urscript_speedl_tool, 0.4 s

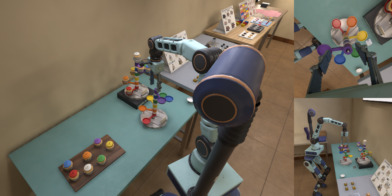R 79 674 923, 6 100 3, -45 0 89, 74. Base. Camera 996, 3 64 76, 100 -4 0

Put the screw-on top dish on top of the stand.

speedl(in_tool([-0.244, 0.062, 0.116, 0.07, -0.15, 0.59]), a=5)
rq_move(118)
set_base([0.000, 0.000, 0.000])
